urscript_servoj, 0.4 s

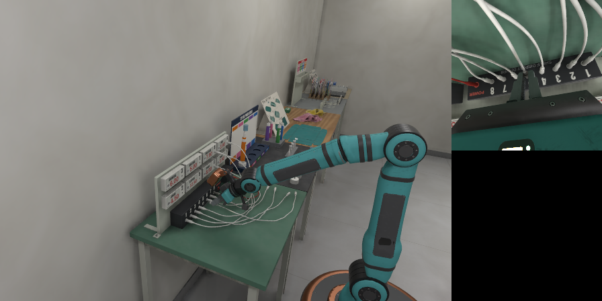R joints 7 -2 123 -16 14 20, 731 -92 55, 70 -15 -70, 20 98 0, 9. Base. Camera 470 1011 795, 18 -90 -39, -97 -22 5
servoj([0.1142, -0.0410, 2.1512, -0.2853, 0.2387, 0.3408])
rq_move(235)
set_base([0.000, 0.000, 0.0000])

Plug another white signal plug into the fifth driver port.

servoj([0.1130, -0.0097, 2.1528, -0.3956, 0.1940, 0.4643])
rq_move(255)
set_base([0.000, 0.000, 0.0001])
